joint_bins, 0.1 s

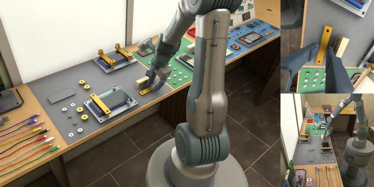R joints 50 16 130 17 22 49, 337 -325 29, 22 -10 -97, 88 -40 24, 26. Torso joints 38. Base. Camera 22 474 760, 30 -67 -68, -88 -47 6

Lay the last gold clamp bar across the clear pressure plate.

128 129 128 129 127 127 63 128 128 128 128
